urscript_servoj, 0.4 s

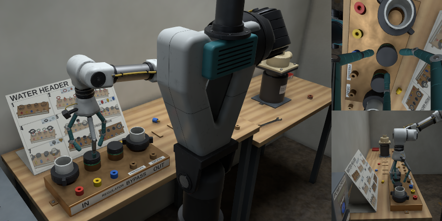R joints 59 16 -81 109 61 -99 105, 456 71 121, 0 0 -100, 96 -29 0, 68, tips 0 -40 199, 36 19 199, -34 21 199. Torso joints 496. Base. Camera -442 513 787, 67 -58 -47, -65 -76 1
servoj([1.0270, 0.2781, -1.4146, 1.8978, 1.0681, -1.7288, 1.8290])
rq_move(156)
set_thumb([0.000, -0.040, 0.199])
set_index([0.036, 0.019, 0.199])
set_middle([-0.034, 0.021, 0.199])
set_torso([0.496])
set_base([0.000, 0.000, 0.0000])

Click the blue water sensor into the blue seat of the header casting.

servoj([1.0782, 0.2798, -1.3951, 1.9316, 1.1322, -1.7615, 1.8576])
rq_move(152)
set_thumb([0.000, -0.041, 0.199])
set_index([0.036, 0.020, 0.200])
set_middle([-0.036, 0.021, 0.199])
set_torso([0.498])
set_base([0.000, 0.000, 0.0001])
